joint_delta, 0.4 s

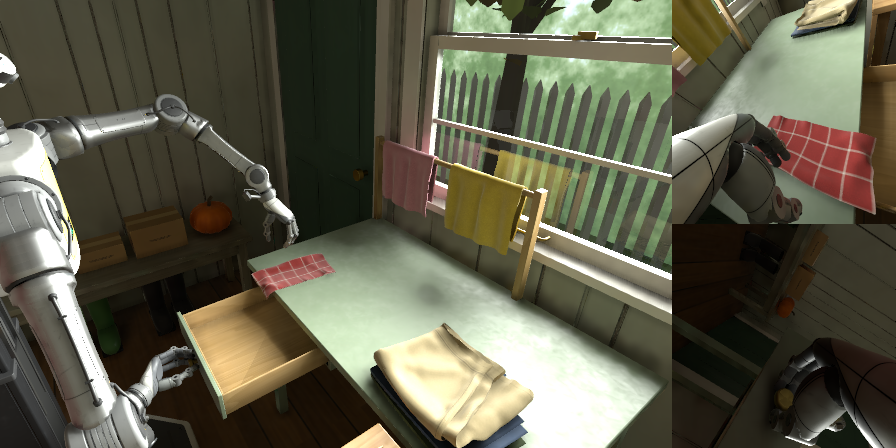R joints 5 43 -89 86 -112 -59 56, 300 -121 728, 99 0 -10, 0 100 0, 21, tips 16 32 133, 25 70 135, 7 69 133, -12 68 131. L joints 90 36 -125 69 -36 24 153, 685 81 904, -22 7 -97, -68 70 21, 49, tips 13 -18 134, 25 -84 135, 7 -84 136, -12 -85 132. Torso joints 799. Base. Camera 193 -1049 1598, 48 74 -46, 83 -56 -2

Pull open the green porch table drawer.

R500500500500500500500513t499493501i499507501m500508502r500510500 L500500500500500500500501t500500500i500500500m500499500r500500500 B500500500
